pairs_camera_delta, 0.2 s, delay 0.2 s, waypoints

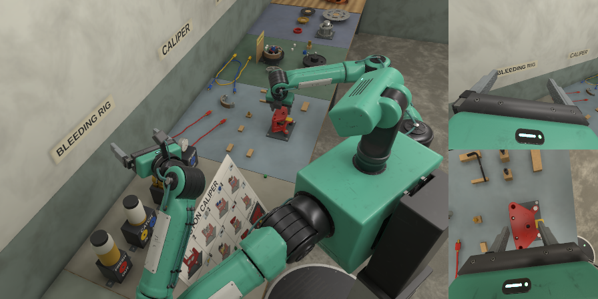R 251 -175 1538, 19 42 88, 92 24 -32, 63. L -224 -22 886, -66 -45 60, 75 -33 57, 110. Base. Camera 1099, -6 -70 -71

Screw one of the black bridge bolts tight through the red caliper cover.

R: position x=+2 y=-30 z=-4 rotation rx=-3.5 ry=-13.6 rz=-15.8 grip=-16 | L: position x=+0 y=+0 z=+0 rotation rx=+0.0 ry=+0.0 rz=+0.1 | base forward=+0 left=+0 turn_left=+0.0
